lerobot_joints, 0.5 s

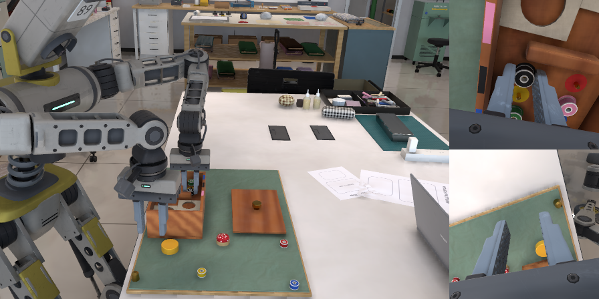R joints 113 36 -111 97 -73 81 -50, 459 -153 203, 0 0 -100, -96 -29 0, 34. L joints 100 54 -117 124 84 -71 4, 352 206 82, 0 0 -100, -91 -42 0, 20. Torso joints 357. Base. Camera 866 -744 693, -36 84 -41, 91 41 3
{"right_j1.pos": 112.9, "right_j2.pos": 35.6, "right_j3.pos": -111.1, "right_j4.pos": 97.1, "right_j5.pos": -72.5, "right_j6.pos": 80.9, "right_j7.pos": -50.1, "right_grip.pos": 31, "left_j1.pos": 100.5, "left_j2.pos": 54.1, "left_j3.pos": -117.3, "left_j4.pos": 124.0, "left_j5.pos": 84.4, "left_j6.pos": -71.2, "left_j7.pos": 4.0, "left_grip.pos": 18, "t1.pos": 356.7, "forward.pos": 0.0, "left.pos": 0.0, "turn_left.pos": 0.0}

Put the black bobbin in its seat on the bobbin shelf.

{"right_j1.pos": 112.9, "right_j2.pos": 35.6, "right_j3.pos": -111.1, "right_j4.pos": 97.1, "right_j5.pos": -72.5, "right_j6.pos": 80.9, "right_j7.pos": -50.1, "right_grip.pos": 31, "left_j1.pos": 100.1, "left_j2.pos": 54.4, "left_j3.pos": -117.3, "left_j4.pos": 124.0, "left_j5.pos": 84.1, "left_j6.pos": -70.6, "left_j7.pos": 3.7, "left_grip.pos": 27, "t1.pos": 356.6, "forward.pos": 0.0, "left.pos": 0.0, "turn_left.pos": 0.0}
